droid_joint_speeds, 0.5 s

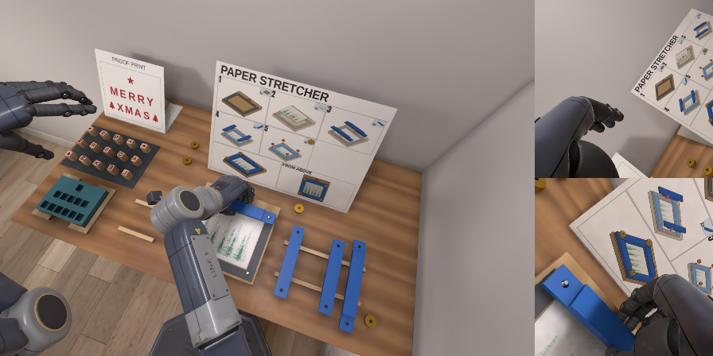R joints -49 24 5 68 -39 -74 41, 478 35 848, 1 -29 -96, 100 3 0, 26, tips 16 25 124, 21 66 126, 4 66 125, -12 61 122, -28 62 109. L joints 25 12 26 124 58 -99 -56, 415 304 1103, 49 -9 -87, -74 48 -47, 96, tips 15 12 123, 21 -106 124, 4 -106 125, -13 -107 122, -28 -104 102. Torso joints 684. Base. Camera 261 -104 1470, 45 12 -88, 33 -94 4

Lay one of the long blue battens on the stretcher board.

[0.00, 0.00, -0.01, -0.08, -0.03, 0.06, 0.06, 0.89, 0.000, 0.000, 0.000, 0.000, 0.000, 0.000, 0.000, 0.000, 0.000, 0.000, 0.000, 0.000, 0.000, 0.000, 0.000, 0.00, 0.00, 0.00, 0.00, 0.00, 0.00, 0.00, 0.00, 0.000, 0.000, 0.000, 0.000, 0.000, 0.000, 0.000, 0.000, 0.000, 0.000, 0.000, 0.000, 0.000, 0.000, 0.000, 0.000, 0.000, 0.000, 0.000]
